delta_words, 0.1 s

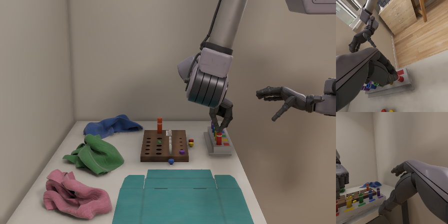R 360 401 1618, -89 44 -6, -36 -62 70, 96, tips 15 -12 123, 26 105 124, 5 106 125, -16 106 122, -40 102 103. L 173 437 1465, -3 100 4, -96 -1 -26, 0, tips 16 -39 124, 21 -49 124, 5 -56 126, -12 -42 58, -28 -40 52. Base. Camera 533, 0 25 97, 100 0 0

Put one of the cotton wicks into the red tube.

R right 0t500500500i500500500r500500500 L down 3 tipaway 0 open 1t500500500i500499500m500500499r500501500l500500500
